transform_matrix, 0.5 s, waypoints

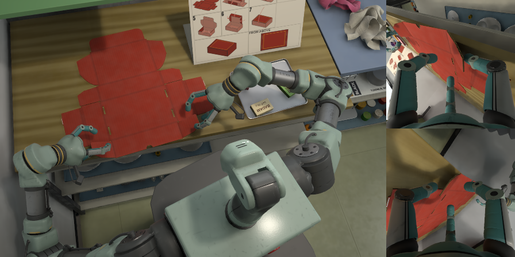R 389 -115 53, 4 67 -74, 5 74 68, 60, tips 0 -37 146, 33 19 147, -33 19 147. L 450 211 51, 20 -68 -70, -20 67 -71, 59, tips 0 38 147, 32 -19 147, -33 -19 147. Base. Camera -37 176 1116, 34 -22 -91, -47 -88 4
right matrix: -0.998 0.045 0.037 0.389 0.058 0.736 0.675 -0.115 0.003 0.676 -0.737 0.053; gripper: 0.060; thumb: 0.000 -0.037 0.146; index: 0.033 0.019 0.147; middle: -0.033 0.019 0.147
left matrix: -0.959 -0.203 0.199 0.450 -0.284 0.674 -0.682 0.211 0.004 -0.710 -0.704 0.051; gripper: 0.059; thumb: 0.000 0.038 0.147; index: 0.032 -0.019 0.147; middle: -0.033 -0.019 0.147
base: 0.000 0.000 0.000

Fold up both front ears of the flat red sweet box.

right matrix: -0.998 0.037 0.045 0.399 0.058 0.653 0.755 -0.058 -0.001 0.756 -0.654 0.086; thumb: 0.000 -0.038 0.146
left matrix: -0.959 -0.201 0.202 0.440 -0.285 0.662 -0.694 0.142 0.005 -0.722 -0.691 0.087; index: 0.033 -0.019 0.147
